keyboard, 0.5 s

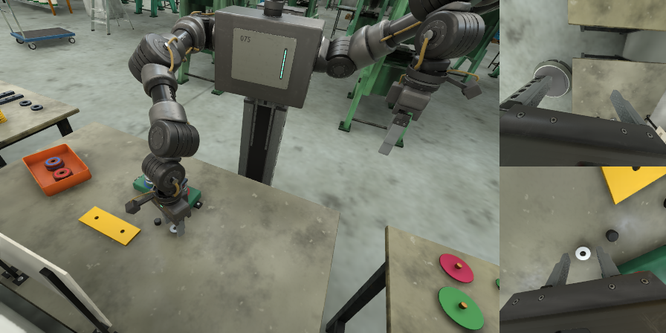R -156 584 403, 1 100 0, -74 0 67, 49. L 349 274 460, 0 100 0, -54 0 -84, 110. Base. Camera 612, 6 65 76, 100 -10 0

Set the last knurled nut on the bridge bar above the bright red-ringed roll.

R> f10 x40
